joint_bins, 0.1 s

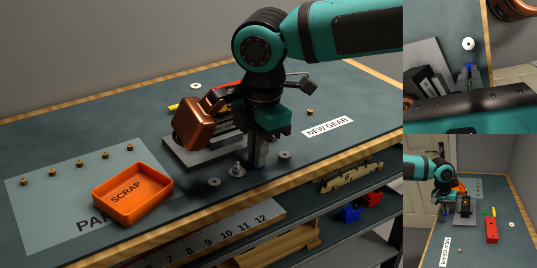R joints -39 3 104 0 73 -54, 538 383 28, 0 0 -100, -100 -4 0, 9. Camera 6 755 520, 74 -36 -56, -45 -89 -2

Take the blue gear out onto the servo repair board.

128 128 128 128 128 128 51
